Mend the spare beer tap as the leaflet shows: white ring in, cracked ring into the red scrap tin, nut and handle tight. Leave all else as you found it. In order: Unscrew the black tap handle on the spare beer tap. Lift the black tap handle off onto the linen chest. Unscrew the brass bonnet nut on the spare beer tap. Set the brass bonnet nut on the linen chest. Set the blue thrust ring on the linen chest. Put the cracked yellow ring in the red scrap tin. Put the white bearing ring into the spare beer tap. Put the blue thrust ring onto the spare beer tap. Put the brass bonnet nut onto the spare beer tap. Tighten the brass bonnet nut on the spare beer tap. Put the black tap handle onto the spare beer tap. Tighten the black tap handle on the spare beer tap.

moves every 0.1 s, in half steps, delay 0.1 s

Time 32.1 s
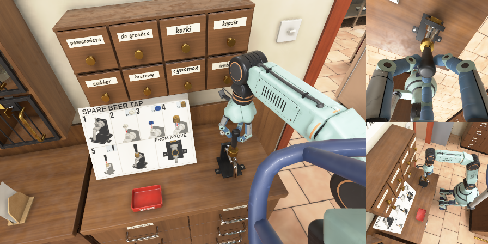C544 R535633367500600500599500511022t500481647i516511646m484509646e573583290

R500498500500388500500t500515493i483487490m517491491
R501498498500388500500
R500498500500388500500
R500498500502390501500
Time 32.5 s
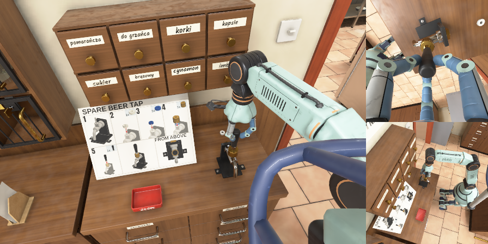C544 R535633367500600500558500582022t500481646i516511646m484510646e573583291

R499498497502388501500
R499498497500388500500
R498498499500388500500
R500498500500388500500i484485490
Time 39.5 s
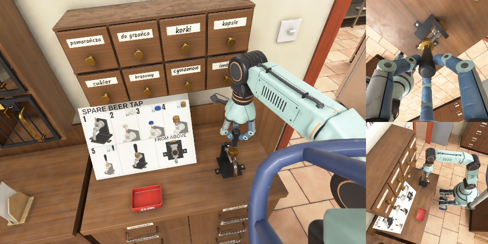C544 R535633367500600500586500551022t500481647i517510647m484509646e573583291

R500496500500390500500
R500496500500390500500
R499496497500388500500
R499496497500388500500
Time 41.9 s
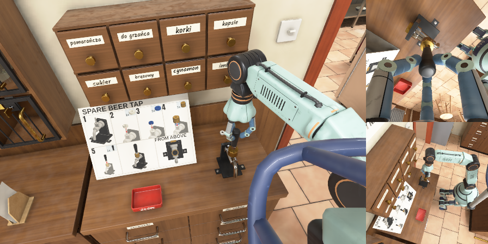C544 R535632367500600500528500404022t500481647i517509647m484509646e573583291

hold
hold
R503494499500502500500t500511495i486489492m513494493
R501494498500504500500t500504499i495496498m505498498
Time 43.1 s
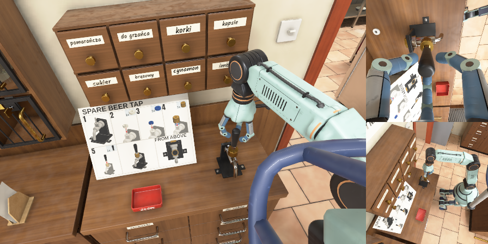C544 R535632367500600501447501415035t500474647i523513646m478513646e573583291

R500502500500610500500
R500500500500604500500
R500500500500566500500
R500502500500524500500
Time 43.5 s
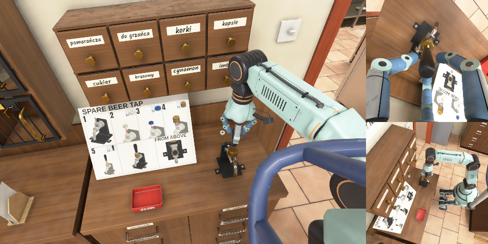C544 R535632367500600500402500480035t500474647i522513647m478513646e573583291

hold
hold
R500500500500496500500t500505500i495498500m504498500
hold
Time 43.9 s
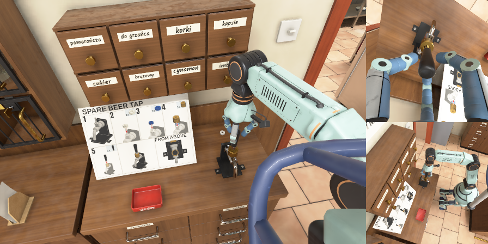C544 R535632367500600500400500491035t500474647i522513647m478513646e573583291

R500500500500496500500t500505500i495498500m504498500
R500500500500494500500t500505500i495497500m504498500
R500500500500490500500t500505500i496497500m500499500
R500500500500482500500t500501499i499499499m501499499
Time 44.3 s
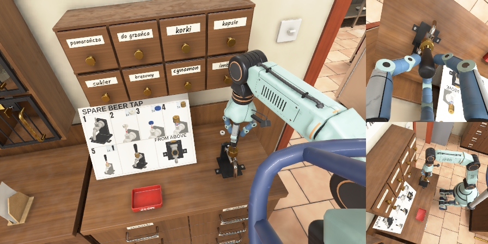C544 R535632367500600500401500487026t500480647i518511647m481511647e573583291

R498498499500446500500t500505497i493495496m508495496
R498498499500408500500t500510494i486492492m516492492
R500498500500392500500t500515493i483490490m520491490
R500496500500390500500m518492491
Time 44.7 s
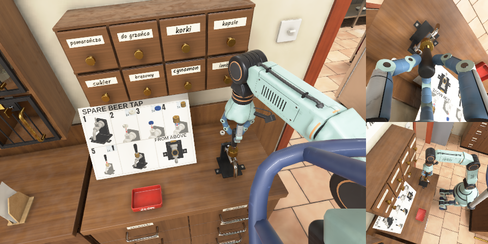C544 R535632367500600500413500450023t500480646i516509646m482509646e573583291

R498494499500390500500t500514494
R498494499500388500500
R498492499502386501500m517491491
R499492497502398501500
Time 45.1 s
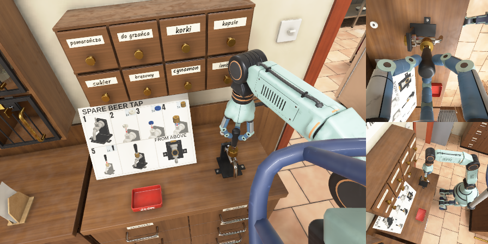C544 R535632367501600500479500402022t500481646i516509646m483510646e573583291

R499492497500434500500
hold
hold
hold
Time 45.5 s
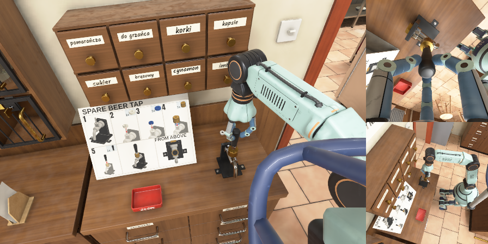C544 R535632367501600500528500404022t500481646i516509646m483510646e573583291

R499494497t500507497i491496496m509495496
R499494497499506502500t500501500i499500500m501500500
R499496497499512502500t500498500i502501500m498501500
R499498497500524500500t500496500i503502500m496502500
R499500497500558500500i503502499
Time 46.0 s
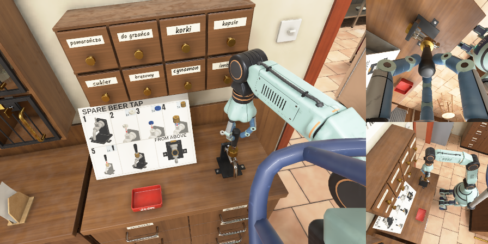C544 R535632367500600500524500403025t500479647i518509647m482511647e573583291

R500500500500592500500m498501500
R502500501500608500500
R500502500500612500500t500499500i501501500
R500502500500612500500m499501500
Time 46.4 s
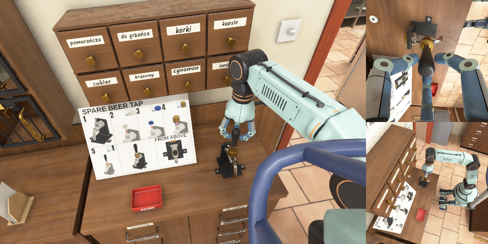C544 R535632367500600500466500406031t500476647i521511646m479512646e573583291

R500502500498612499500t500499500
R500502500498612499500t500499500i501501500
R500502500500602500500
R500500500500564500500
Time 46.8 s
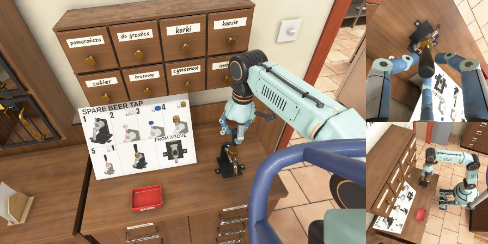C544 R535632367500600500407500462033t500475647i521512646m478513646e573583291

R500500500500524500500
hold
hold
R500500500500496500500t500505500i496498500m504498500
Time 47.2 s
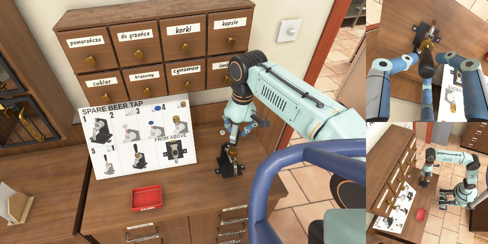C544 R535632367500600500400500491034t500475647i522512646m478513646e573583291

hold
R500500500500496500500t500505500m504498500
R500500500500494500500t500505500i496498500m504497500
R500500500500490500500t500501500m502499500
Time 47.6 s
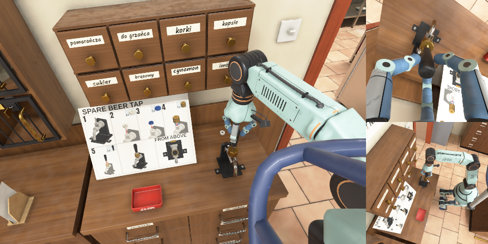C544 R535632367500600500401500488027t500479647i519511646m481511647e573583291

R500500500500480500500i496498501m500500499
R500498500500446500500t500505498i496498499m505497498
R500498500500410500500t500511495i490494494m512493494
R500498500500392500500t500515493i486490490m518490491
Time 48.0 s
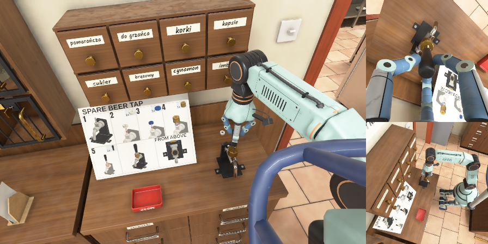C544 R535632367500600500405500468025t500479647i517510647m481511647e573583291

R500496500500390500500t500516493i485489490m519490490
R500496500500388500500i485490491
R500498500500388500500m517489491
R501498498500388500500t500514493
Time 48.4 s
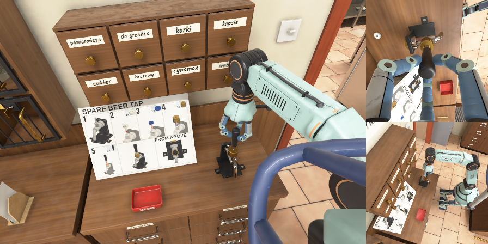C544 R535632367500600500459500409022t500482646i516509646m483511646e573583291

R501496498502396501500
R500496500502436501500
R500498500500476500500
Rt500512495i487492493m514490493
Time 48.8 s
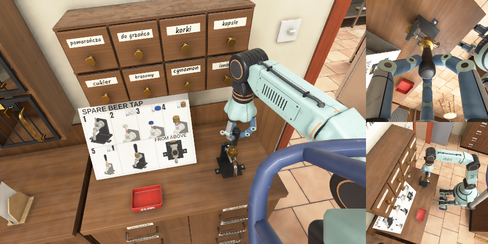C544 R535631367500600500526500404022t500482646i516509646m483510646e573583291

Rt500510496i489494494m511492494
R500498500500502500500
R500482500500508500500
R492464498500518500500i489493494
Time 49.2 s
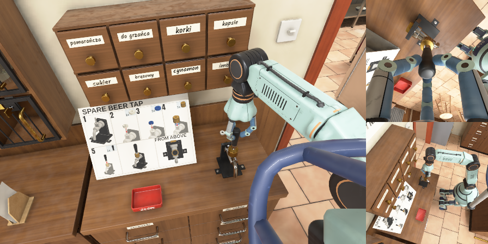C544 R535631367500600500528500404022t500481647i516510646m483510646e573583291

R459464497500542500500
R423474497500566500500t500511495m512491493
R398494497498574499500t500512494i487492492m514490492
R389510494498574499500t500514493i485491491m516489491
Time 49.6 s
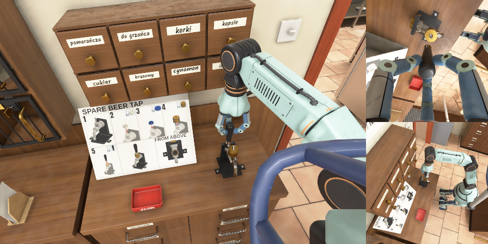C544 R526624367500600501498501400022t500481647i516509646m483510646e569586295

R389526494500576500500i484490491
R392538495499578502500
R403558496499578502500
R413576496499580502500
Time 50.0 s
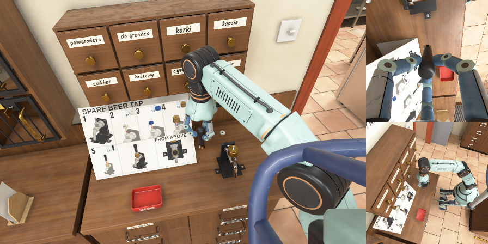C544 R503629365501600500445501417022t500481646i516509645m483510646e555595303

R428588496500578500500
R440596498500574500500
R450602499499572502500
R460598500499568502500
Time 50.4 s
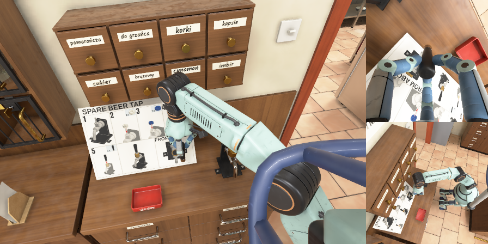C544 R486647365501600500408501460022t500481646i516509645m483510646e546601305

R477582499499554502500
R492562499501536503500
R502540501502518501500
R502522501
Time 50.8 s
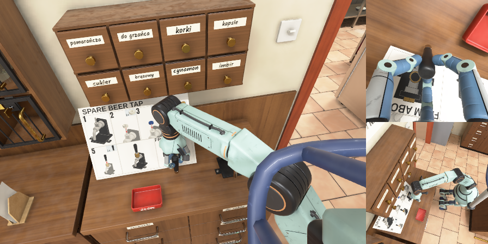C544 R480665364500600500400500499022t500481646i516509645m483510646e544603306

R500510500t500512495i487492494m514489493
Rt500510496i490494495m511491494
R500502500t500511495i488492494m513490493
Rt500513494i486491492m514489492
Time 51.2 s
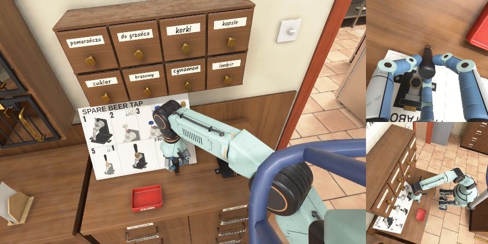C544 R481668364500600500400500502022t500481646i516509646m483510646e544603306

Rt500511495i489493494m512491494
Rt500504498i496498498m504497498
Rt500499500i501501500m499501500
Rt500497500i503502500m497502500
Rt500495500i504502500m496502500
Rt500488500i510506501m490505500
Rt500490500i509505501m492504500
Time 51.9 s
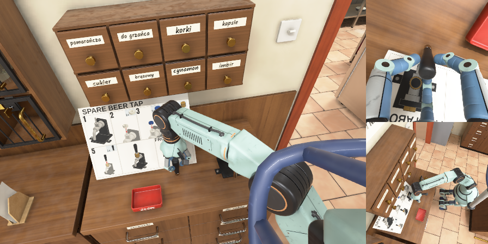C544 R480668365500600500400500501030t500477647i520511646m480512646e544603306

Rt500494500i506503501m495503500
Ri502501500
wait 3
R500496500500502500500
R500478500500516500500
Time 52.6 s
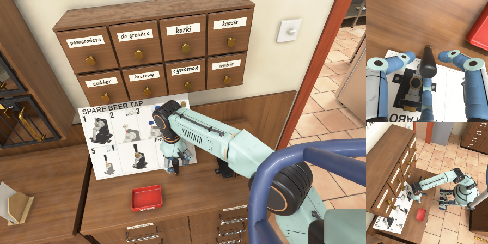C544 R481668365500600500400500501046t500469647i527515646m473516646e544603306

R504456499500534500500
R519434500500556500500
R539420502500574500500
R566414504500588500500
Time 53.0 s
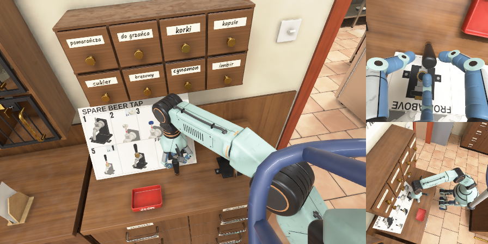C544 R482660364500600500403500526046t500469647i527515646m473516646e545602305

R585420504500594500500
R599436504498596499500
R610450505498598499500
R615466507500596500500
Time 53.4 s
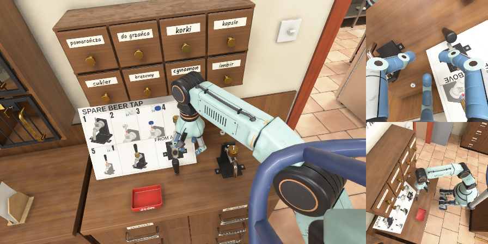C544 R499643365500600500442500581046t500469647i527515646m473516646e556593301

R620478507500596500500
R620486505498596499500
R610496505499590497500
R570524503499578497500
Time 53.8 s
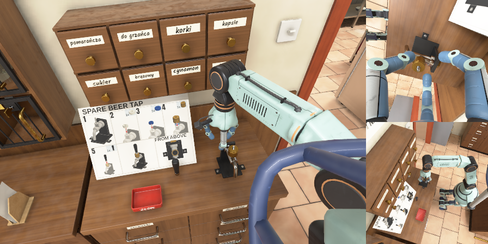C544 R525638367499600500511500599046t500469647i527515646m473516646e570584293

R531552501501568498500
R506560502501554498500
R502554501501542498500
R500544500500532500500
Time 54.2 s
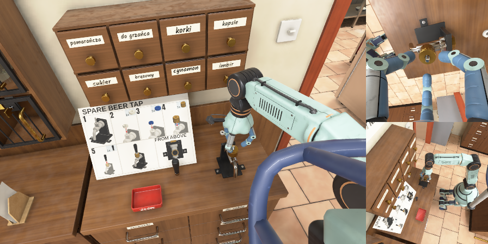C544 R535646367500600500559500581046t500469647i527515646m473516646e574582290

R500538500500528500500
R500522500500516500500
R500508500500506500500
hold
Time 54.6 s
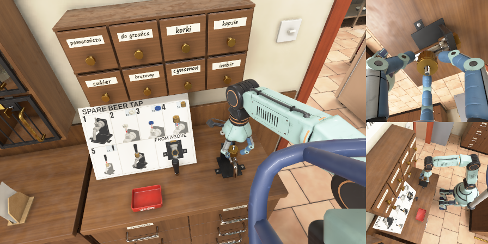C544 R535654367500600500574500568046t500469647i527515646m473516646e574583290

hold
R500500500500496500500t500505500i496498500m504498500
hold
R500500500500496500500t500505500i496498500m504498500
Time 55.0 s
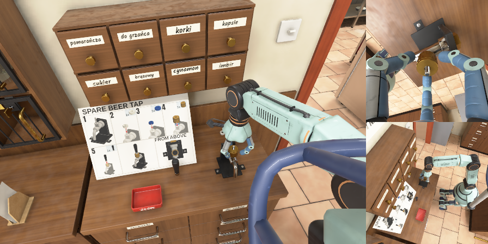C544 R535654367500600500573500568044t500470647i526515646m474515646e574583290

R499500502500494500500t500505500i496498500m504497500
R499500502500490500500t500505500i496498500m504497500
R500500500500482500500t500505500i496498500
R500500500500446500500t500499500i496497500m504498500
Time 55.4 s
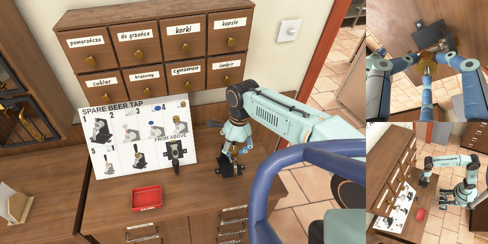C544 R535654367500600500570500571033t500476647i521513647m479512646e574583290

R500500500500410500500t500505498i495496498m505497498
R500500500500394500500t500513494i485491492m515492492
R500500500500388500500t500522489i477485485m524487485
R500498500502388501500t500522489i475484484m526486484
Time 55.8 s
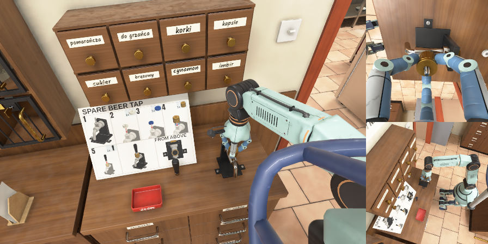C544 R535654367500600500520500598030t500477647i519512647m480511646e574583290

R500498500502388501500
R500498500500390500500m525487485
R498498499500388500500
R498498499500390500500
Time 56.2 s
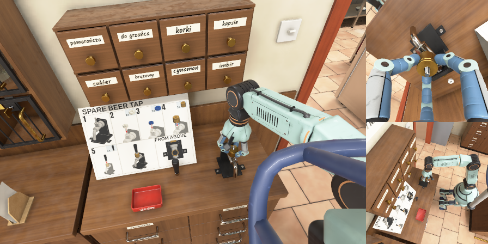C544 R535654367500600500440500580028t500478646i519512646m481511646e574583290

R498498499500390500500
R498498499500388500500
R501498498502386501500
R501498498502388501500
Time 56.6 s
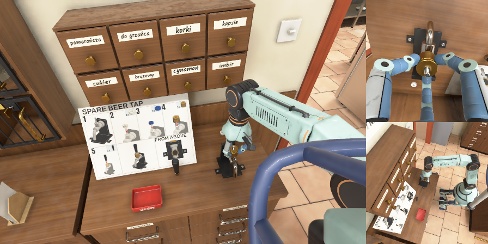C544 R535654367500600500401500510028t500478646i519512646m481511646e574583291

R498498499500390500500
R498498499500390500500
R499498497500388500500
R499498497502388501500
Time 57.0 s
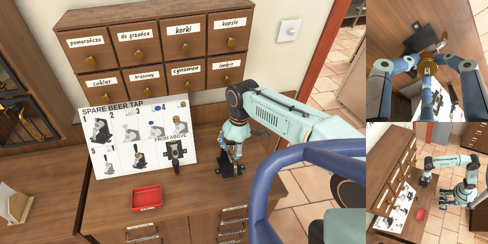C544 R535654367500600500425500433028t500478646i519512646m481511646e574583291

R501498498502388501500i476484484
R501498498500386500500
R498498499500394500500
R500498500500436500500
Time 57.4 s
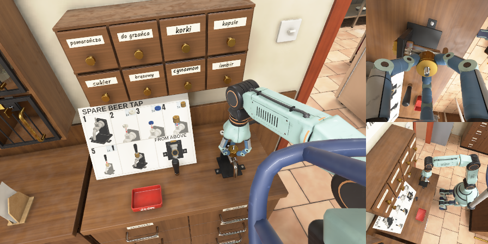C544 R535654367500600500500500400028t500478646i519511646m481511646e574583290

R501498498500476500500
hold
hold
R500498500500502500500t500516493i481487489m519490490
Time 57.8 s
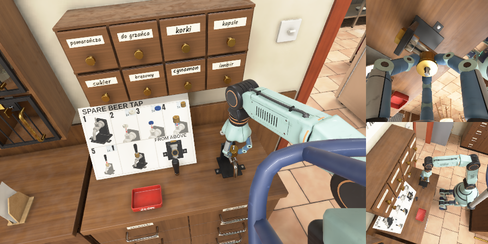C544 R535654367500600500529500404028t500478646i519511646m481511646e574583290

R500498500500506500500t500506498i493495497m507496497
R501498498500512500500t500499500i501500500m499500500
R500498500500522500500t500497500i502502500m497501500
R500498500500556500500t500496500i503503500m496502500
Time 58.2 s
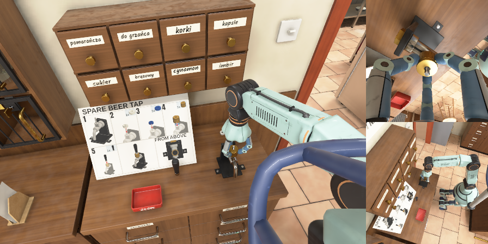C544 R535654367500600500524500403030t500477647i521511646m481511646e574583290

R500500500500592500500
R500500500500608500500t500498500
R500500500500612500500t500499500
R500500500500612500500t500499500i501500500m499501500
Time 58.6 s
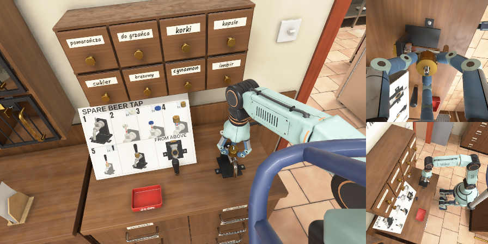C544 R535654367500600500467500406037t500473647i523514646m477513646e574583290

R500500500500610500500m499501500
R500500500499610502500t500499500
R500500500497610501500
R500500500498610499500i501501500m499500500
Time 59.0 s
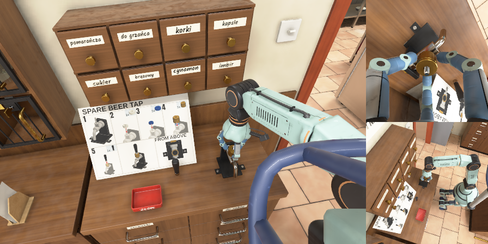C544 R535654367500600501408500462039t500472647i524514646m476514646e574582290

R500500500500612500500
R500500500500612500500
R500500500500610500500
R500502500500612500500
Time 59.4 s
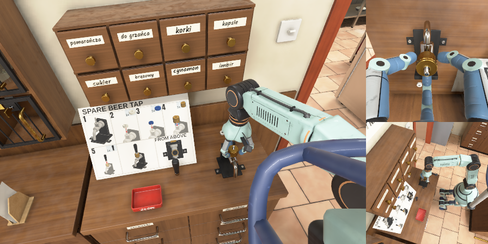C544 R535654367500600500410500543041t500472647i525514647m475514646e574582290

R500500500500610500500
R500500500499610502500
R500500500499612502500
R500500500498612499500
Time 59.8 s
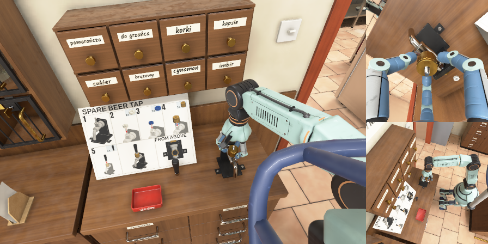C544 R535654367500600500470500595041t500472647i525515647m475514646e574583290

R500500500498610499500
R500500500500612500500
R500500500500612500500
R500500500500612500500
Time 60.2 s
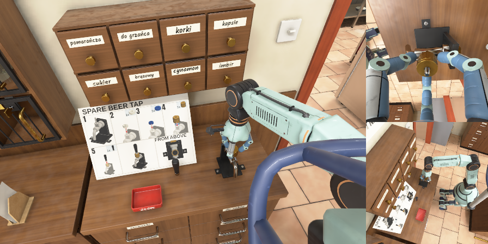C544 R535654367500600500551500586041t500472647i525515647m475514646e574583290

R500500500500610500500
R500500500500612500500
R500500500500612500500
R500500500500610500500
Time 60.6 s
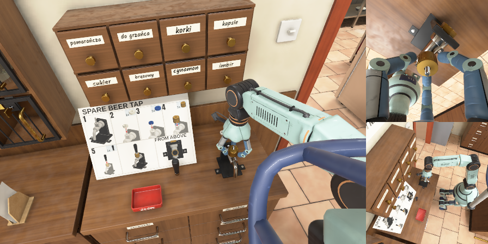C544 R535654367500600500598500519041t500472647i525515647m475514646e574583290

R500500500500604500500
R500500500500564500500
R500500500500524500500
hold
